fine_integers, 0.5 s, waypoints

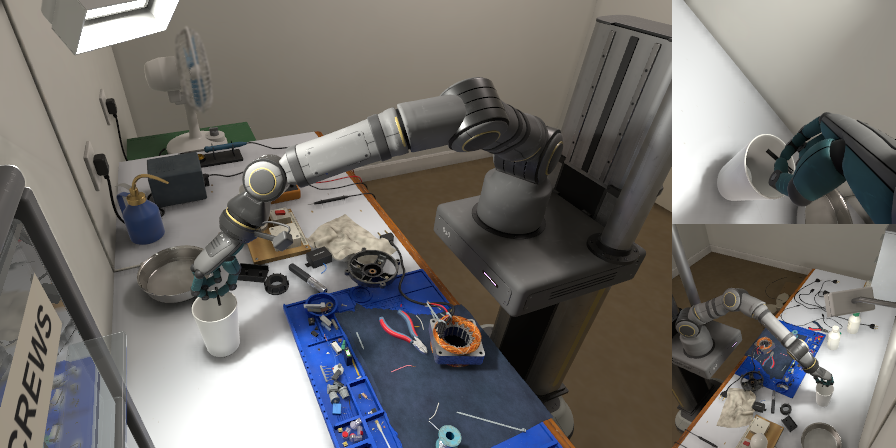R 668 40 879, -1 0 -100, 99 11 -1, 0, tips 15 37 91, 15 50 91, 5 37 54. Camera 671 593 1408, -28 -75 -59, -94 35 0
66814,4045,87918,-20953,-23328,61,0,1528,3706,9088,1508,5015,9149,542,3662,5438

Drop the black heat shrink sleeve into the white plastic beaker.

67740,3612,87438,-21453,-22938,-1,25,1566,4076,8868,1613,4667,9038,540,3663,5428
